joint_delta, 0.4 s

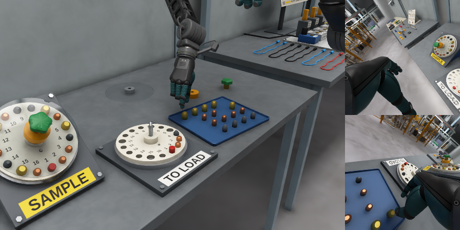R joints 5 61 -60 117 1 -39 55, 340 -207 75, 1 0 -100, 91 41 1, 17, tips 15 24 124, 15 69 125, 6 43 74, -10 40 66. L joints 27 -7 -20 122 -11 -115 15, 499 94 436, 0 0 -100, -100 0 0, 96, tips 15 12 123, 21 -106 124, 4 -106 125, -13 -107 122. Torso joints 562. Base. Camera 1038 378 507, -65 -60 -47, -68 73 1

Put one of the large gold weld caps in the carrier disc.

R483510491476480554488499t500499500i501500500m500500501r500500500 L500500499500500500500500
